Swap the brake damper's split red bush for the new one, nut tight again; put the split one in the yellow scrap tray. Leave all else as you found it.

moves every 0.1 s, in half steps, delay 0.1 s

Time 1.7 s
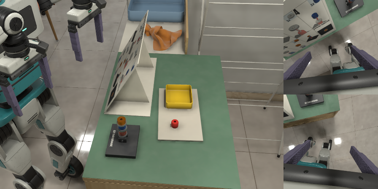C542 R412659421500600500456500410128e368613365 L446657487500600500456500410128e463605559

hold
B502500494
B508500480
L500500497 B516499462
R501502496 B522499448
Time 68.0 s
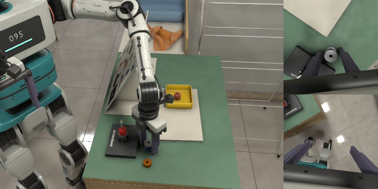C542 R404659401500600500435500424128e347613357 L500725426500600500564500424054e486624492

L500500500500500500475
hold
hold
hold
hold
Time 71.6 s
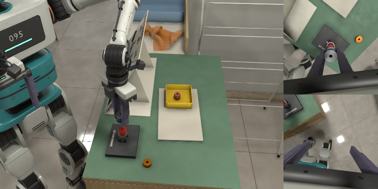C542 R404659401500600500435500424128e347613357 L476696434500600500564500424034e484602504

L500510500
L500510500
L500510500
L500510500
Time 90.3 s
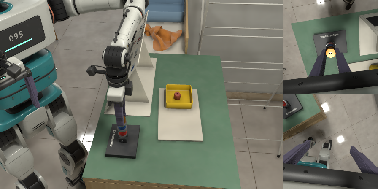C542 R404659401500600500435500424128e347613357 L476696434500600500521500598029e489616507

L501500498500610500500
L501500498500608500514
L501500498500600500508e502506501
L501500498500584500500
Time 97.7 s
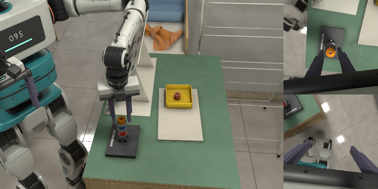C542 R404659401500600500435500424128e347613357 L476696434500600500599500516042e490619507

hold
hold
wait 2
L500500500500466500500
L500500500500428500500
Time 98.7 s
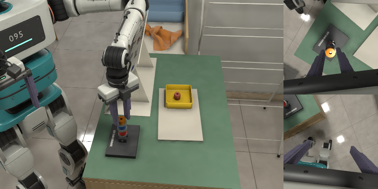C542 R404659401500600500435500424128e347613357 L476696434500600500571500571037e490618507

L500500500500390500500
L500500500500390500500e497488497
L500500500500390500500
L498498499501390498500
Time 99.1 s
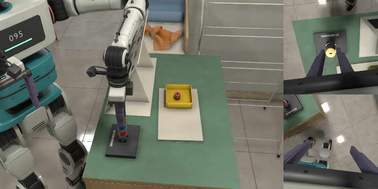C542 R404659401500600500435500424128e347613357 L476696434500600500494500600037e489616507

L500500500500390500500e497488497
L500500500500390500500
L500500500500390500500
L500500500500390500500e497488497
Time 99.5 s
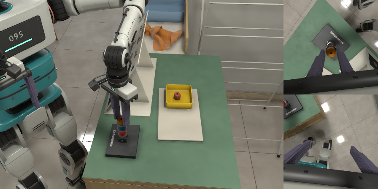C542 R404659401500600500435500424128e347613357 L476696434500600500422500563037e489614507

L500500500500390500500
L500500500500390500500e495486496
L500500500500390500500
L500500500500390500500e495486496
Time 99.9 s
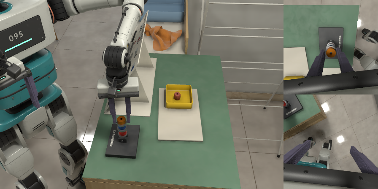C542 R404659401500600500435500424128e347613357 L476696434500600500401500484037e488611506

L500500500500390500500
L500500500499390502500e495486496
L498500499499390502500
L500498500500390500500
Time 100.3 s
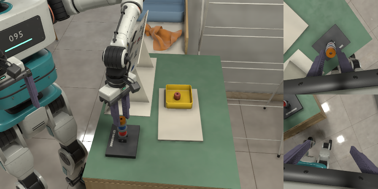C542 R404659401500600500435500424128e347613357 L476696434500600500445500416037e487608505

L500500500500390500500e492482494
L500500500500390500500
L500500500500388500500
L500500500500390500487e493482497
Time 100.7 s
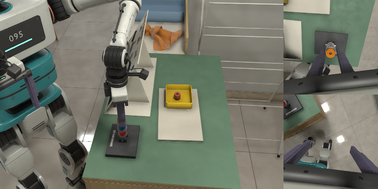C542 R404659401500600500435500424128e347613357 L476696434500600500526500403037e486605504

L500500500500402500500
L500500500500418500500
L500500500500450500500
hold
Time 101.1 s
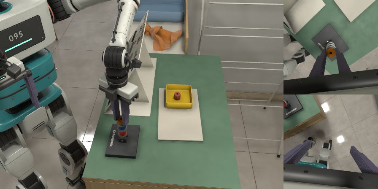C542 R404659401500600500435500424128e347613357 L476696434500600500584500446029e484602503

hold
L502500501500500500494
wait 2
L501500498500536500500e500500503
L501500498500574500500
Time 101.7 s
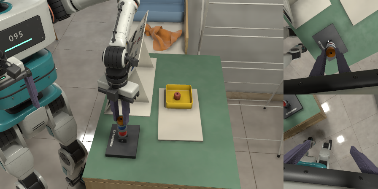C542 R404659401500600500435500424128e347613357 L476696434500600500588500453028e484602503

L501500498500594500500
L503500500500604500500e508514506
L503500500499610502500
L501500498500610500500
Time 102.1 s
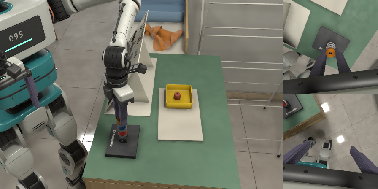C542 R404659401500600500435500424128e347613357 L476696434500600500540500409028e486604504

L500500500500610500500e505514504
L500500500500610500500
L500500500500610500500
L500500500500610500500e505512504
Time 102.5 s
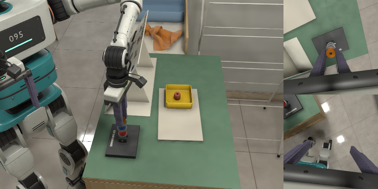C542 R404659401500600500435500424128e347613357 L476696434500600500459500409028e487608505

L500500500500610500500
L500500500500610500500e505512504
L500500500500612500500
L500500500500612500500e503508503
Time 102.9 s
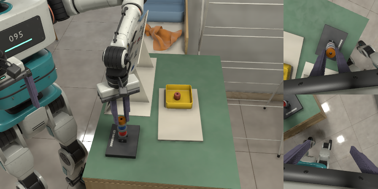C542 R404659401500600500435500424128e347613357 L476696434500600500405500469028e488611506

L502500501500610500500
L502500501500610500500
L502500501500610500500e502508501
L502500501500610500500
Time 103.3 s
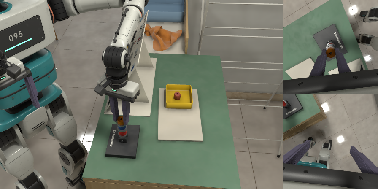C542 R404659401500600500435500424128e347613357 L476697434500600500413500550028e489614506

L502500501500610500500
L503500500500610500500e502508501
L503500500500610500500
L503500500500610500500
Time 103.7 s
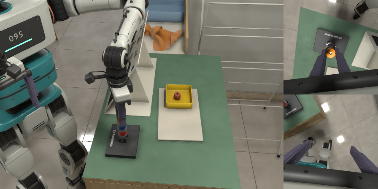C542 R404659401500600500435500424128e347613357 L476697434500600500479500598028e489616507

L503500500500610500500e502506501
L503500500500610500500
L503500500500612500500
L501500498500610500515e502506501
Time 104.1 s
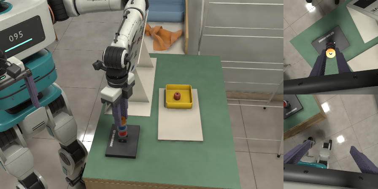C542 R404659401500600500435500424128e347613357 L476697434500600500558500581028e490618507

L501500498500598500509
L501500498500582500500
L501500498500550500500
hold
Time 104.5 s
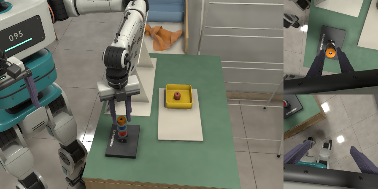C542 R404659401500600500435500424128e347613357 L476697434500600500598500521039e490620507

hold
hold
hold
hold
L500500500500466500500e499490502
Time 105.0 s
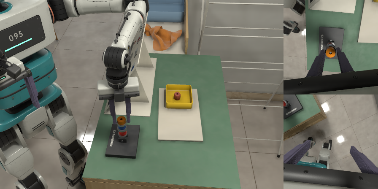C542 R404659401500600500435500424128e347613357 L476697434500600500599500513037e490620507

L500500500500428500500
L500498500500406500500
L500500500500396500500e498492499
L500500500500390500500
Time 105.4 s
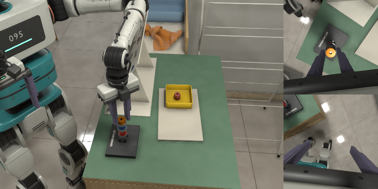C542 R404659401500600500435500424128e347613357 L476697434500600500577500563037e490619507

L500500500500390500500e497486497
L500500500500390500500
L500500500501390498500
L500500500500390500500
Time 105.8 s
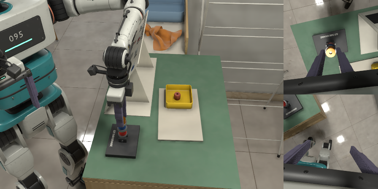C542 R404659401500600500435500424128e347613357 L476697434500600500505500600037e489616507

L500500500500390500500e498492499
L500500500500390500500
L500500500500390500500e497486497
L500500500500388500500
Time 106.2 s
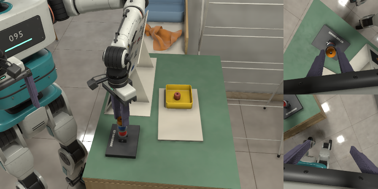C542 R404659401500600500435500424128e347613357 L476697434500600500429500571037e489615507

L500498500500390500500
L500500500500390500500e495486496
L500500500500390500500
L500500500500390500500
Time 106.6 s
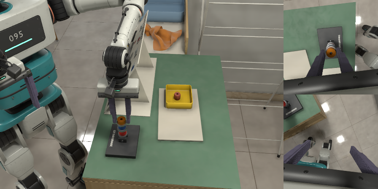C542 R404659401500600500435500424128e347613357 L476697434500600500400500494037e488612506

L499500502500390503500e496484499
L500500500499390502500
L501498498500390500500
L500500500500390500500
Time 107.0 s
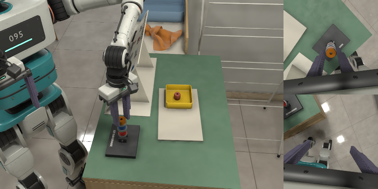C542 R404659401500600500435500424128e347613357 L476697434500600499437500422037e487609506

L500500500500390500500e494482495
L500500500500390500500
L498500499500390500500
L500500500500390500500e491480495
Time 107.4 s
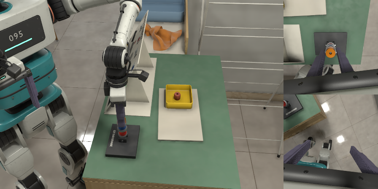C542 R404659401500600500435500424128e347613357 L476697434500600500515500401037e486606505

L500500500500390500481
L500500500500400500500
L500500500499416502500
L500500500499452502500
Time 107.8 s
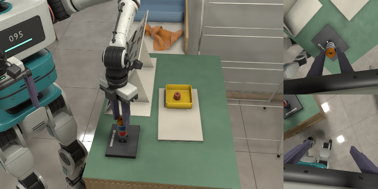C542 R404659401500600500435500424128e347613357 L476697434500600500580500440037e485603503

L502500501500484500500
hold
hold
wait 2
L502500501500534500500e500498500
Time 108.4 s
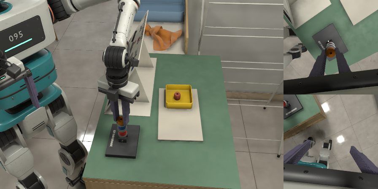C542 R404659401500600500435500424128e347613357 L476697434500600500588500453029e485602504

L502500501500568500500
L503500500500588500500
L503500500500600500500
L503500500500604500500e505512504
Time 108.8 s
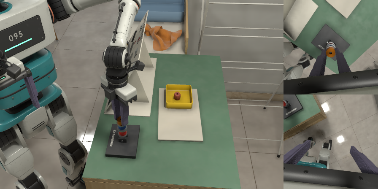C542 R404659401500600500435500424128e347613357 L476697434500600500561500421029e485604504

L503500500498604499500
L503500500498604499500
L503500500498604499500e505512504
L501500498500604500500
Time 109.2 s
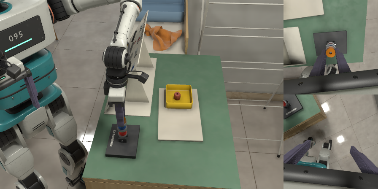C542 R404659401500600500435500424128e347613357 L476697434500600500487500401029e487608505

L501500498500604500500
L501500498498604499500e505512504
L501500498498604499500
L501500498500604500500
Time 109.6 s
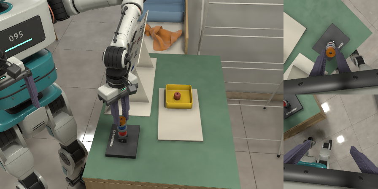C542 R404659401500600500435500424128e347613357 L476697434500600500421500439029e488610506

L501500498500604500500e503510503
L501500498500602500500
L501500498500602500500
L501500498499594502500e502506501
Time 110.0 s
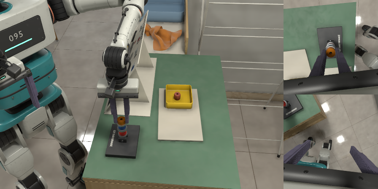C542 R404659401500600500435500424128e347613357 L476697434500600500401500513028e489613506

L501500498499578502500
L501500498500546500500
hold
L501500498500502500500
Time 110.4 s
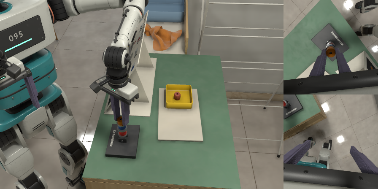C542 R404659401500600500435500424128e347613357 L476697434500600500423500563028e489614506

hold
L501500498500502500500
L501500498500518500500
L501500498500538500500
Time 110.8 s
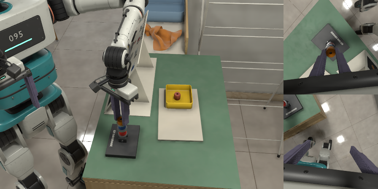C542 R404659401500600500435500424128e347613357 L476697434500600500424500565028e489614506

L501500498500546500500
L501500498500546500500
L501500498500548500500e500500500
L500500500500546500500
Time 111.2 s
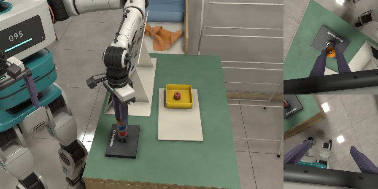C542 R404659401500600500435500424128e347613357 L476697434500600500448500585028e489616507

L500500500500534500500
L500500500500522500500
L500500500500516500500
L500500500500516500500
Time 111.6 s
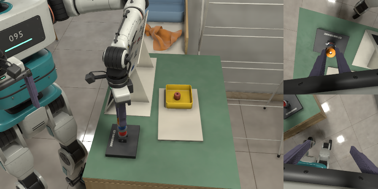C542 R404659401500600500435500424128e347613357 L476697434500600500472500596028e489616507

L500500500500516500500
L500500500500516500500
L500500500500516500500
L500500500500516500500
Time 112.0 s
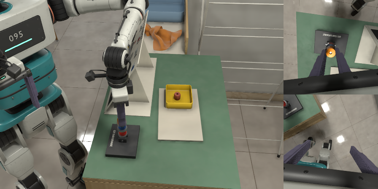C542 R404659401500600500435500424128e347613357 L476697434500600500484500599028e489617507

L500500500500518500500
L500500500500518500500
L500500500500516500500e498494499
L500500500500516500500
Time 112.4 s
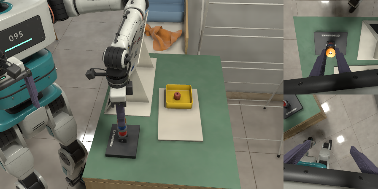C542 R404659401500600500435500424128e347613357 L476697434500600500496500600028e490617507

L500500500500518500500
L500500500500518500500
L500500500500518500500
L500500500500496500500
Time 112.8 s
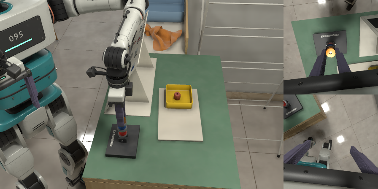C542 R404659401500600500435500424128e347613357 L476697434500600500508500600028e489617507

L500500500500488500500
hold
hold
hold
L500500500500520500500
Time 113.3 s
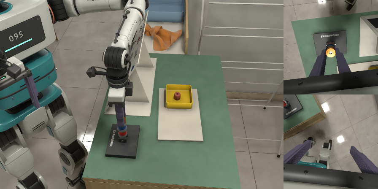C542 R404659401500600500435500424128e347613357 L476697434500600500506500600028e489617507

L500500500500538500540
L500500500500530500540
L500500500500514500540
L500500500500504500540
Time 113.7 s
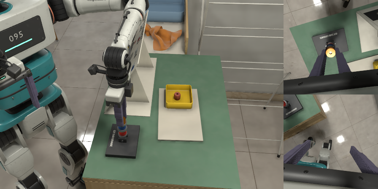C542 R404659401500600500435500424128e347613357 L476697434500600500522500597028e490618507

L500500500500502500540
L500500500500502500522
hold
hold
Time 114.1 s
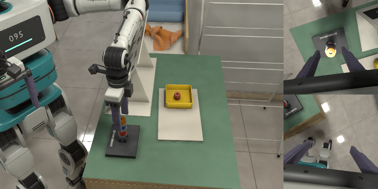C542 R404659401500600500435500424128e347613357 L476697434500600500524500597070e490618507

L500498500
L500480500
L500456500e496474505
L500430500e493462505
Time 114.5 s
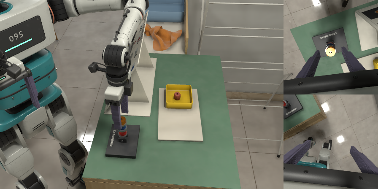C542 R404659401500600500435500424128e347613357 L476694434500600500525500597070e490617507

L500414500e492462504
L500424500e492468504
L500446500e493476502
L500472500
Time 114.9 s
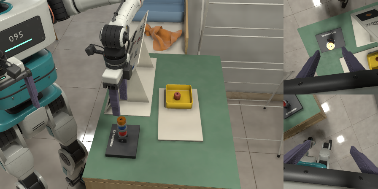C542 R404659401500600500435500424128e347613357 L476678434500600500525500597070e488609508

L498490499
hold
hold
hold
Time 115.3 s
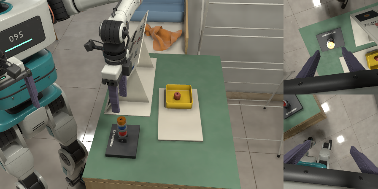C542 R404659401500600500435500424128e347613357 L476675434500600500525500597070e487608508

hold
hold
hold
hold
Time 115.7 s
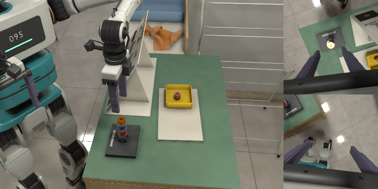C542 R404659401500600500435500424128e347613357 L476675434500600500525500597070e487608508

hold
hold
hold
hold
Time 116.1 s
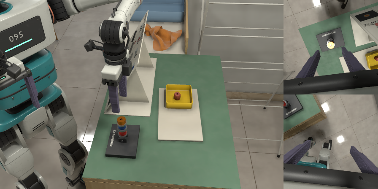C542 R404659401500600500435500424128e347613357 L476675434500600500525500597070e487608508

done
